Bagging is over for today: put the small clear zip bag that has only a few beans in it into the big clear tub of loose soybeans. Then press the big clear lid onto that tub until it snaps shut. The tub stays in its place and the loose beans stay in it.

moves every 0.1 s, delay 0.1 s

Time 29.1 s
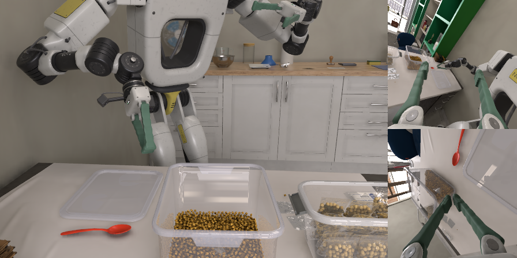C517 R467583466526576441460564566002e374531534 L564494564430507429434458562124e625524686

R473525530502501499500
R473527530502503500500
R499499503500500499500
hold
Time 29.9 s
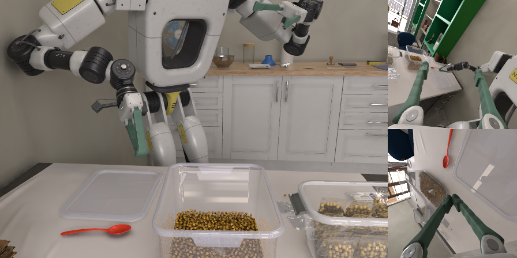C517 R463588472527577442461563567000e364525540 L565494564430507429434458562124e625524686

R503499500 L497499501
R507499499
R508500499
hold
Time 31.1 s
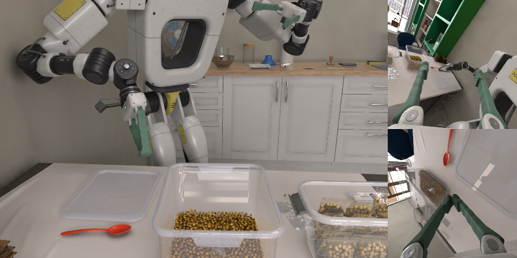C517 R465587472527577442461563567000e369532543 L564494564430507429434458562124e625524686

Re514523523
Re516523523
Re518522522
Re519521522
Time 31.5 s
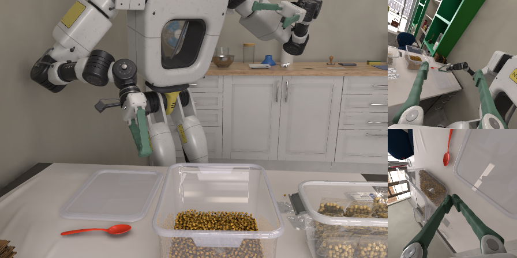C517 R465587472527577442461564567000e375542553 L564494564430507429434458562124e625524686

Re521520522
Re523519521
Re524518520
Re525517519
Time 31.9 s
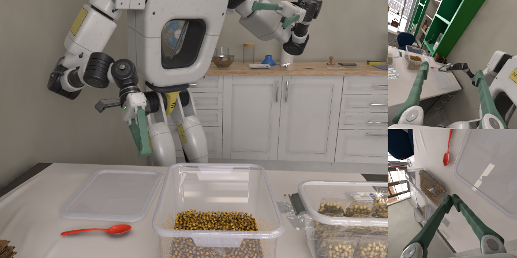C517 R465587472527577442461564567000e384551563 L564494564430507429434458562124e625524686

Re526516519
Re527515518
Re529514517
Re530513516
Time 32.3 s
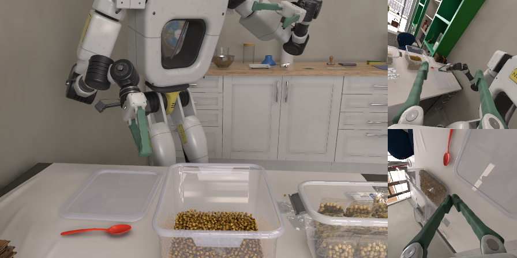C517 R465587472527577442461564567000e395558571 L564494564430507429434458562124e625524686

Re530511515
Re531509514
Re525507511
hold
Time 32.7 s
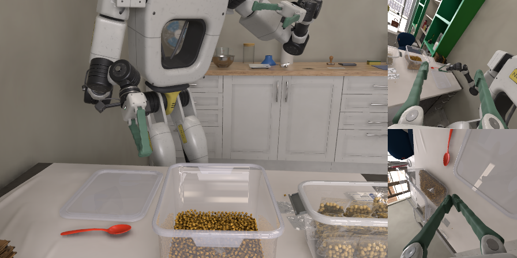C517 R465588472527577442461564567000e408562577 L564494564430507429434458562124e625524686

hold
hold
hold
hold
R493507507501501500500
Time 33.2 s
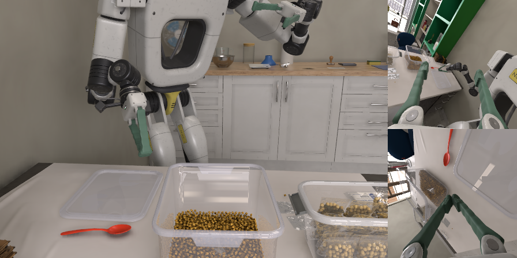C517 R465587472527577442461564567000e411563578 L564494564430507429434458562124e625524686

R484516516502502500500
R476523523503503500500e484494536
R471527528504503500500e485492542
R470530530504504500500
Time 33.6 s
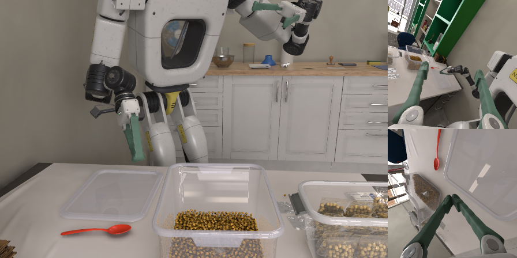C517 R458595480525579445463561570000e407562587 L564494564430507429434458562124e625524686

R471531529504504500500
R474530526504503501500
R479528521503503501500
R486525515502502500500e503494521
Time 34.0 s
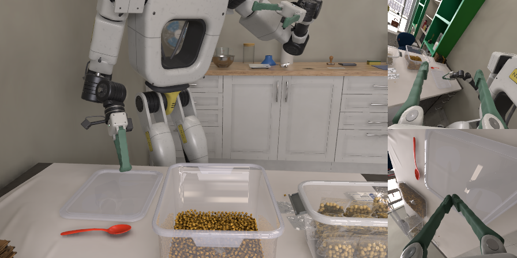C517 R446608492522583448466556576000e401557604 L564494564430507429434458562124e625524686

R491521510502502500500
R495512504
R499504501
hold
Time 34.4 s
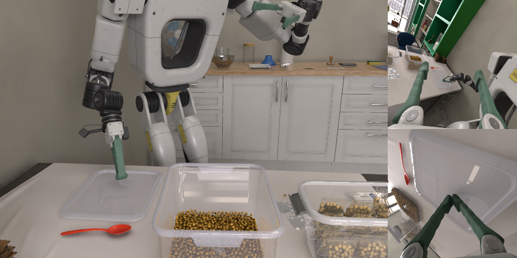C517 R442616496521584450468554578000e402555610 L564494564430507429434458562124e625524686

hold
hold
R500502500
R500505500
R500506500
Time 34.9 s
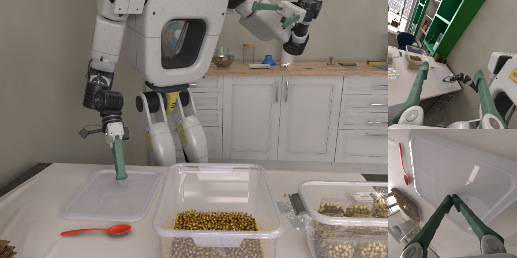C517 R443616496521584450468554578000e402555611 L564494564430507429434458562124e625524686

R500506500
R500505500
R500506500
R500500500
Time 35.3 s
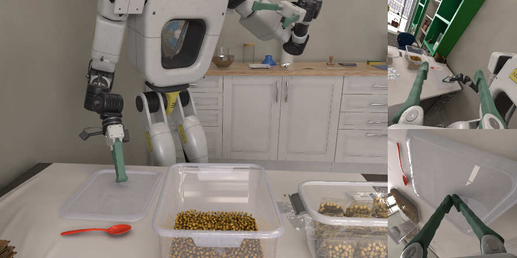C517 R443618496521584449468555577000e403555611 L564494564430507429434458562124e625524686

hold
hold
hold
hold
